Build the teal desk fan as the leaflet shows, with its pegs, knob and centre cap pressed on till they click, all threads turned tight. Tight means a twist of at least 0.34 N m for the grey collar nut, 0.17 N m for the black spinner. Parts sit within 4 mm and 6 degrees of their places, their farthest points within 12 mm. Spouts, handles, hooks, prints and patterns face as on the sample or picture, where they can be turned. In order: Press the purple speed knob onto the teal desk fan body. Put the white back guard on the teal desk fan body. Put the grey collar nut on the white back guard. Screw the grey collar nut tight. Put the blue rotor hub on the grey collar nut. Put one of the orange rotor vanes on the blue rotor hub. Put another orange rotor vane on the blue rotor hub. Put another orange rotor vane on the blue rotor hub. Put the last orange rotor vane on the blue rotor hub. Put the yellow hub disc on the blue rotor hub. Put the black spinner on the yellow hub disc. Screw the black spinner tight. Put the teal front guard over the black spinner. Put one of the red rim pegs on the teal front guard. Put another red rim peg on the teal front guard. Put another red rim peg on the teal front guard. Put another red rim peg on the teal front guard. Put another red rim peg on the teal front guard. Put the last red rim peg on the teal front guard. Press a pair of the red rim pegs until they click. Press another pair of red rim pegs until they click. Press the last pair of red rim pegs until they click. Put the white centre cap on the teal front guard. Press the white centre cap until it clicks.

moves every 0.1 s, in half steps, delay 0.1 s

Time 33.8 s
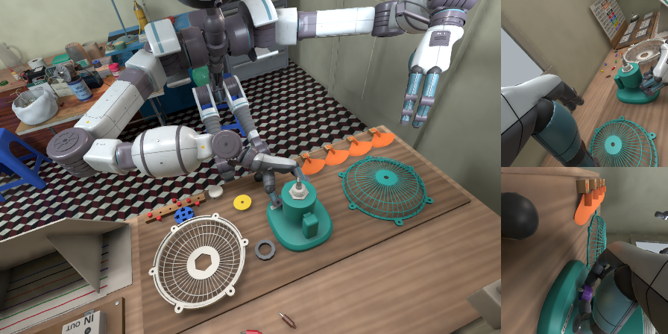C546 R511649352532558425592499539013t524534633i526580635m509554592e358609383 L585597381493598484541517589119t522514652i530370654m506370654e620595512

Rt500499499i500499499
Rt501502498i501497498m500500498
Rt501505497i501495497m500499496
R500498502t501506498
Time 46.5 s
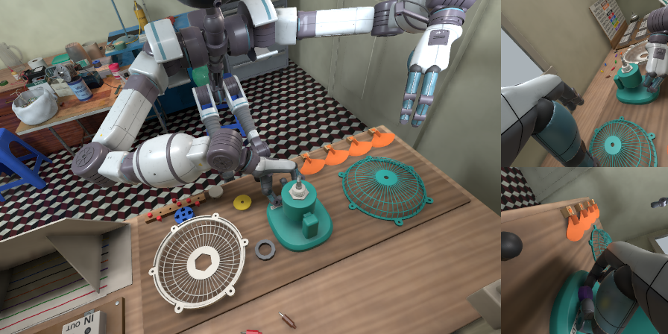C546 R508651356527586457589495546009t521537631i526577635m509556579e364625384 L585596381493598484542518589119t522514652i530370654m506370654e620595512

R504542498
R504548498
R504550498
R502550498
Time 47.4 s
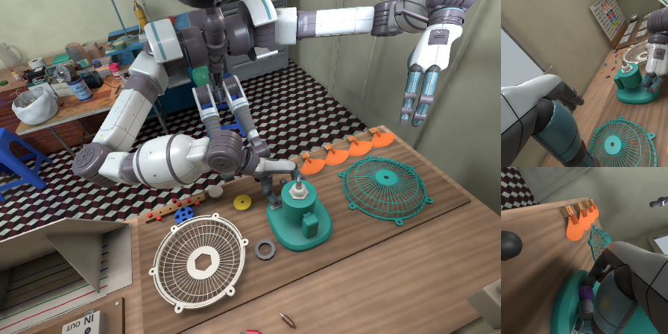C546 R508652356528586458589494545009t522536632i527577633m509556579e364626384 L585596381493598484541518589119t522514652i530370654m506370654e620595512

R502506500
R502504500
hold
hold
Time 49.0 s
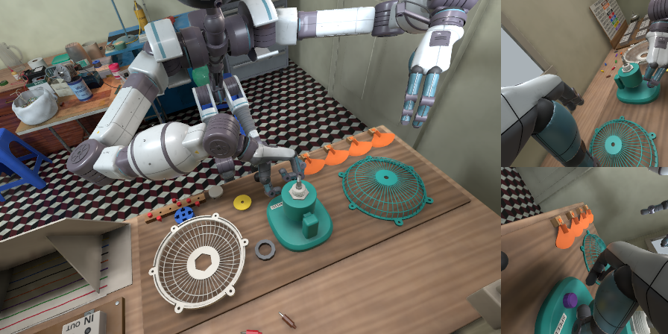C546 R507640360527587457589495545024t523527634i525587635m509556584e364621383 L585597381492598484541517589119t522514652i530370654m506370654e620594512

R484470536m500499506
R492486519m500499505
Rm500499503
hold
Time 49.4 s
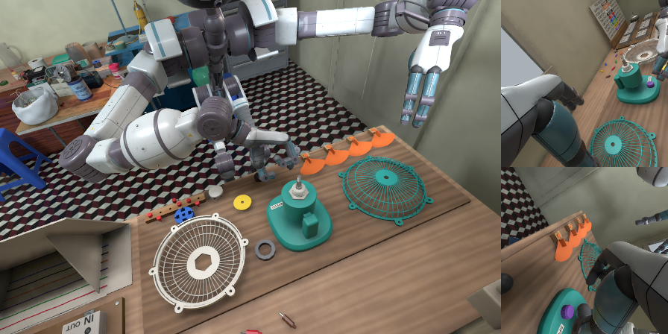C546 R504634367526586457589495545022t524528633i525588635m509555592e361617383 L585597381492598484541517589119t522514652i530370654m506370654e620595512

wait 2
Lm500501500
Li498500500m500518500
Li495500500m500550485
Li493500499m502567457
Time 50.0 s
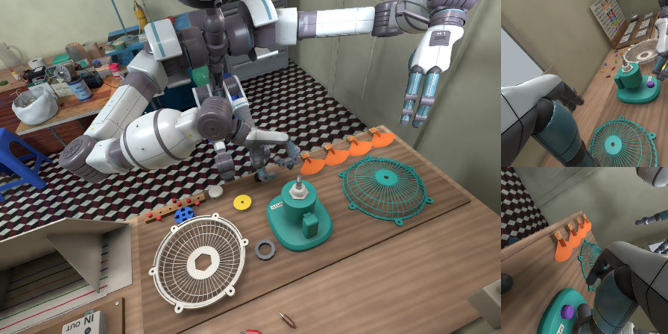C546 R504634367526587457589495545022t524528633i525588635m509554593e361617383 L585597381493598484541517589119t522514652i530370654m506374655e620595512

Li494500499m503555442
Lm503527454
hold
hold
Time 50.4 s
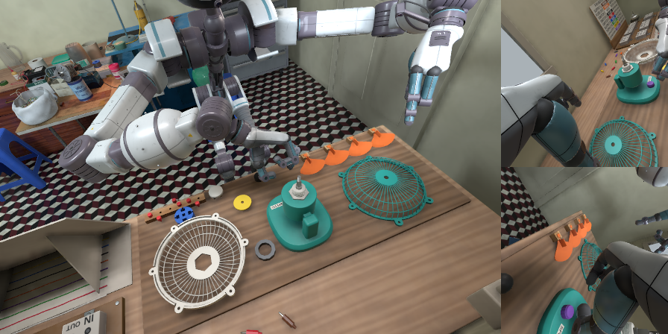C546 R504634367526587457589495545022t524528633i525588635m509554593e361617383 L585597381493598484541517589086t522514652i522371653m508444600e620595512

Lm500500498
Ri500500501
Rt501497506i499506508
Rt501484517i497520517
Rt499469519i497534516
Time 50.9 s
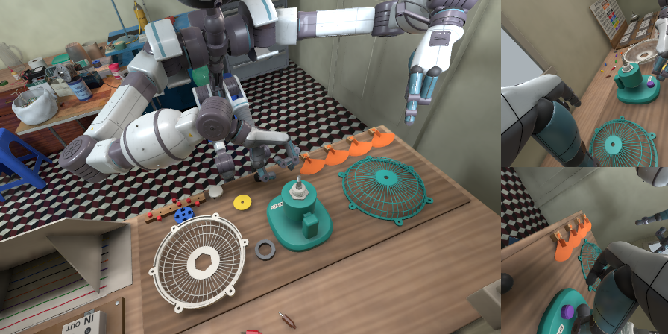C546 R504634367526587457589495545026t524526636i524591641m509554593e361617383 L585597381493598484541517589085t522514652i522371653m509446593e620595512

Rt499465513i498530510
Rt499473503i500521501
Rt498487499
Rt498495498
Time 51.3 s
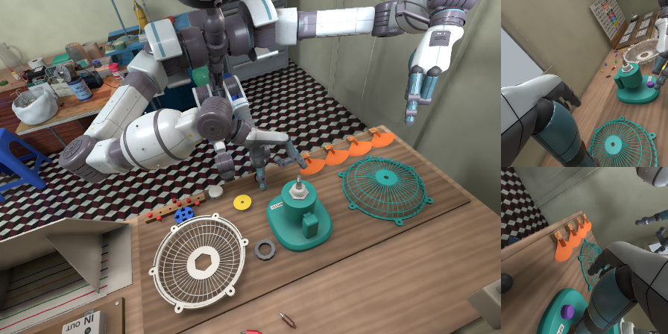C546 R504634367526587457589495545081t523489653i522628653m509554593e361617383 L585597381493598484541517589085t522514652i522371653m509446593e620595512

hold
Rt500504501i500499500 Lt500499500i499507502
R490500501502506500500t500508501i500496501 L487498493500498502500t500496501i500512502
R474500499502512500500t500511502i500493502 L470496483502496502500t500493502i500514502
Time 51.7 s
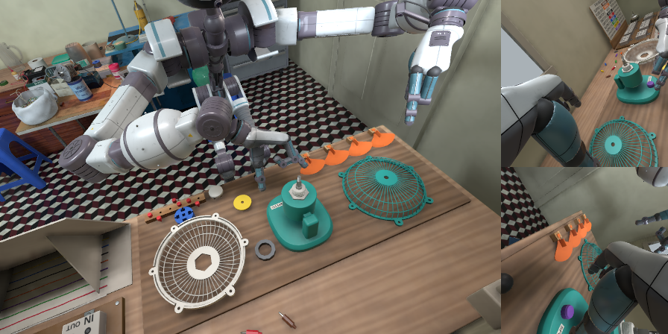C546 R504634367526587457589495545084t521487652i522629653m509554593e361617383 L585597381493598484541517589084t522514652i522372653m509446593e620595512

R448498498504524500500t500512501i500491502 L439492467504490502500t500490501i500513500
R422496497506534503500t500511500i500489501 L414490456506486503500t500489501i500511500e488484440
R406496498508542503500t500511500i500489500 L397488448506484505500t500489500i500511500
R400494497508544503500t499510500i499490500 L395486446506484505500t500490499i500510500
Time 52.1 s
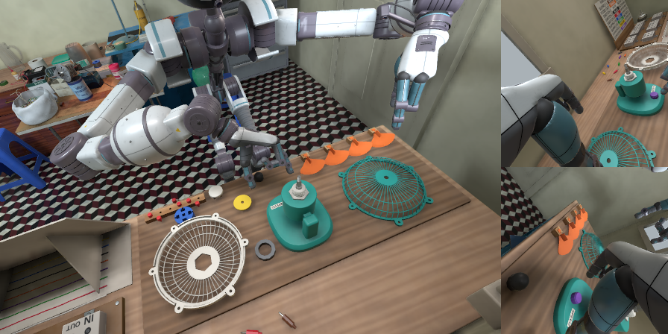C546 R492634366517588456596495528061t522503654i522616655m509554593e353615386 L572596374491599487534515593063t522501654i522391655m509446593e618594504

R402496491508546503500t499510500i499491500e423480538 L395488444506484505500t500490500i500511500
R403496485508548503500t500511500i500490500e429476538 L397488444506482505500t500490500i500511500
R406496474510548501500t500509500i500490500e438478537 L397490444506482505500t499490500i500511500
R408498462510548501500t500509500i500490500e444482536 L397494446506482505500t500490500i501511500
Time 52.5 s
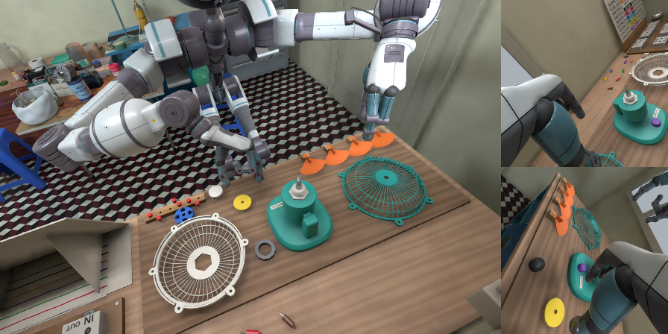C546 R472633364502591458600496496043t521515654i521604655m509554593e337612394 L552593363489599490522512597044t522489654i522404655m509446593e613590487

R413498446510548501500t500508500i500490500 L397504444506482505500t500490500i500505500
R420498437508550501500t500508500i501490500 L397518444505482507500t500490500i500505500e455488417
R429500428508548499500t500509500i501489500 L401534447503482506500t500490500i500504500e456496425
R434500422506546499500t500503500i501494500 L407546449503482506500t500494500i500501500e457502433
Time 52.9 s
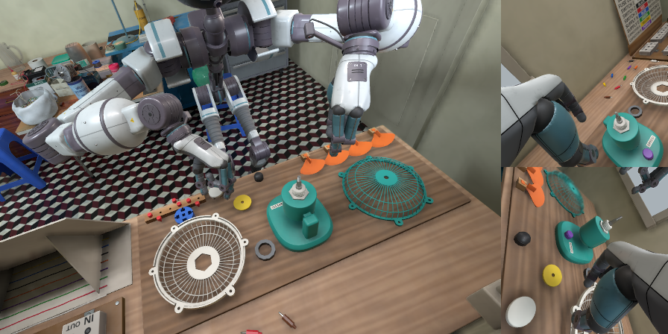C546 R454633354489593466593497462027t521525654i522592655m509554593e328609400 L531595352486599493510508599028t521477654i522412655m509446593e605587469

R435498418506546499500t500503500i500494500 L411556452503482506500t500494499i501509499m500500499
R435498418506546497500t500500499 L413564454503484506500t500500499i500501500m499500500
R437502419506546497500t501505499i501493499m500500499 L414570456503484506500t500498500m500500501
R435500416504546496500t500502500i500499500m500500501 L416570455503484506500t500495499i500503499m500500501e450526440
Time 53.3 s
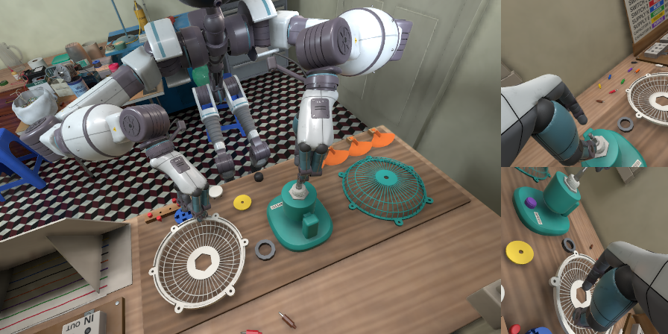C546 R440633339482595476576498435020t521529653i522585655m509554593e325608402 L513606342483598494498505600020t522472653i523418654m508446592e596589456

R437498419504546496500t500502500e500494498 L416570455503482506500t501483497i502515496m500500497e448524442
R435498418505546494500m500500501e502492496 L416568457501482506500t500499500i500498500m500500499e444524442
R435498418505544494500i500501500 L416566457501482506500t500503501e440530443
R435500418503544494500 L416570457501484508500t499507502m500500502e438532445
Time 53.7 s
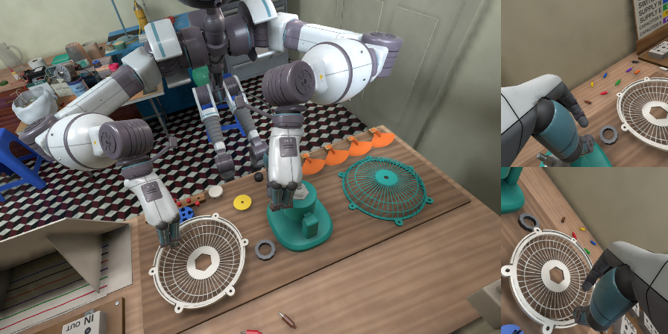C546 R427633323480597487551499414017t521531653i523584655m509554593e325607402 L496620333479598495485502599009t522464652i524422653m508446591e585594444

R440506425502540496500 L420570457501484508500
R449518436502536496500 L430572462501486506500
R468528458500522498500 L452564475502490504500
R488532483 L479552490
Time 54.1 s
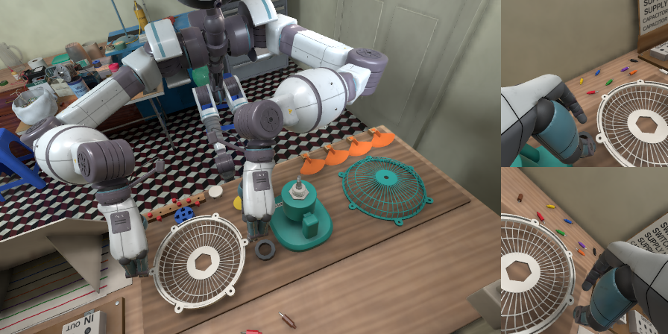C546 R415635309481598496527501404017t521531653i523585655m509554593e327607401 L481634325475597494475499597018t521469653i523415654m508446593e572601433

R500524498 L496532500
R504510502 L502512502
R502500500500500500500
hold
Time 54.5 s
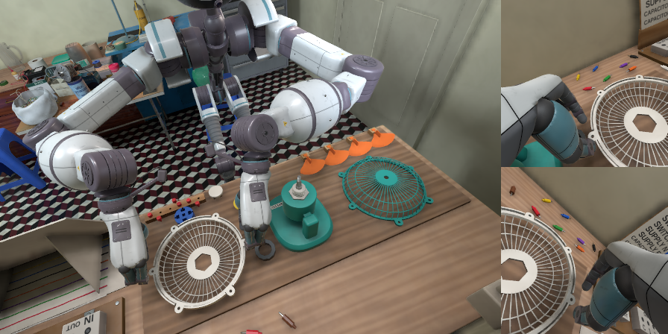C546 R415639308480598495525500403017t521531653i523585655m509554593e327609401 L479639325475597494474499597018t521469653i523415654m508446593e570605432

L500502500
hold
hold
L502500500
hold
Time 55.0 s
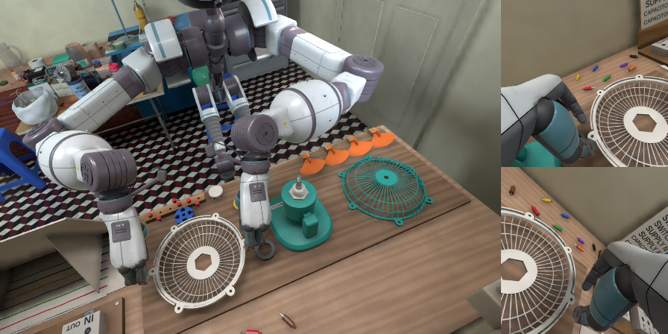C546 R415639308481598495525500403017t521531653i523585655m509554593e327609401 L479640325475597494474499597018t521469653i523415654m508446593e570605432

hold
hold
R500510500 L500510500e500498500
R500522500 L500522500500498498500e500502500
R498530500 L500530500e500510502
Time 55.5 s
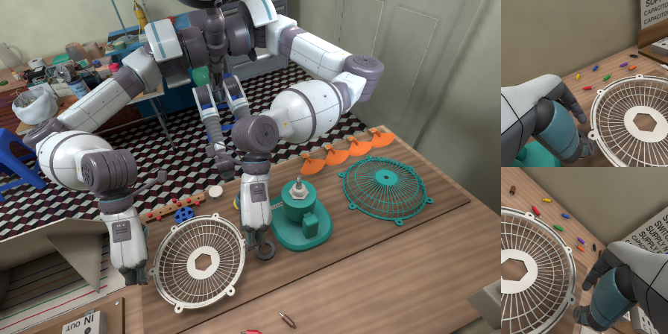C546 R415640308481598495525500403017t521531653i523585655m509554593e327609401 L479641325475597494474499597018t521469653i523415654m508446593e570605432

R498530500 L498530500e500516502
R500526500 L500526500e502514504
R502524502 L500524500e500514502
R500514500 Le502506502
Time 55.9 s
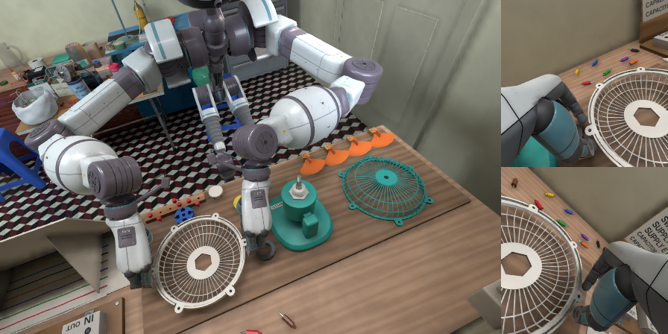C546 R415646308481598495525501403017t521531653i523585655m509554593e326611402 L479647325476597494473499596018t521469653i523415654m508446593e570608432

L500506500
hold
hold
hold
hold
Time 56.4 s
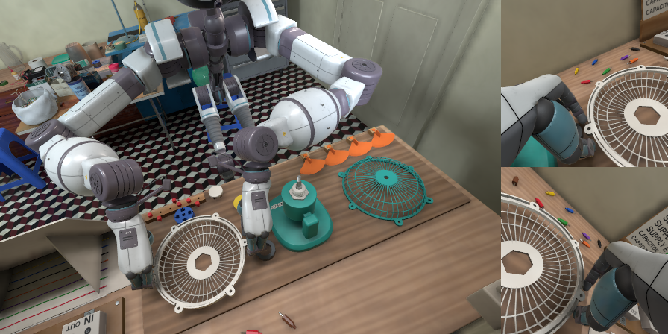C546 R415647308481598495525500403017t521531653i523585655m509554593e326612402 L479648325476597494473499596018t521469653i523415654m508446593e570608432

hold
hold
L498498500
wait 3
Rt500501500i500497500 Lt500497500
Rt500504500i501494500 Lt500494500i500504500
Lt500494500
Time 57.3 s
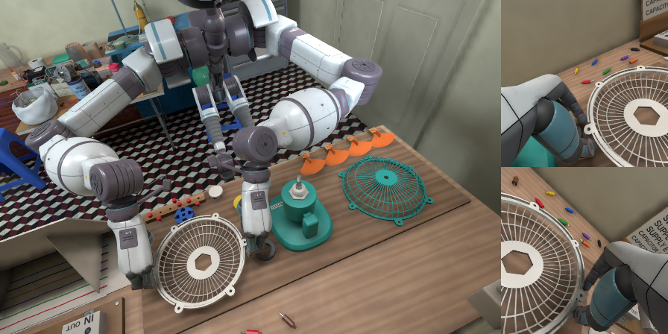C546 R415647308481598495525500403017t521531653i523584655m509554593e326612402 L479648325476597494473499596017t521468653i523415654m508446593e570608432

Rt500504500i501494500 Lt500495500
Rt500503500i500494500 Lt500496500i500504500
Rt500503500i500495500 Lt500496500i500504500
Rt500503500i501494500 Lt500496500
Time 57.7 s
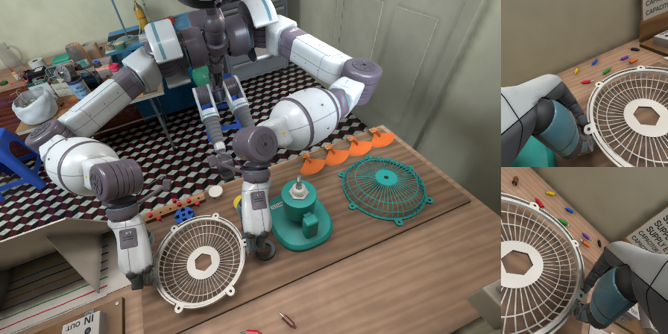C546 R415647308481598495525500403009t522536653i524577655m509554593e326612402 L479648325476597494473499596009t522462653i523419655m508446593e570608432

Rt500504500i501494500 Lt500496500i501504500
Rt500504500i501494500 Lt500496500i501504500
Rt499500500i500498499 Lt500500499
Rt500504499i501494498m500500499 Lt500497499i500502499m500500499
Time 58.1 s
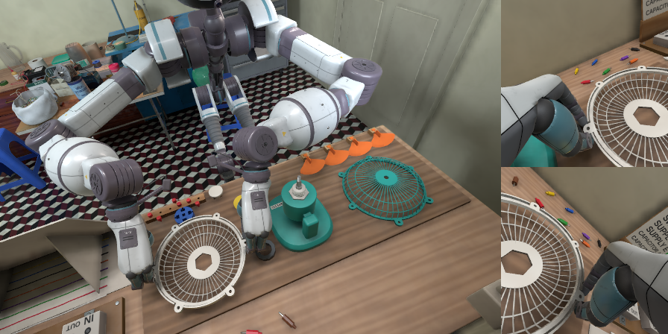C546 R415647308481598495525500403004t522538653i524572656m509554593e326612402 L479647325476597494473499596004t521458654i524423655m508446593e570608432

Rt501509497i502491496m500499496 Lt501493498i501505498m500500496
R500498500t502512496i502489496 Lt501490498i501507498
R502490502m500500496 L500492500m500500496
R502482502t502511497i501490497m500500496 L500482500t501491498i501509498m500500496
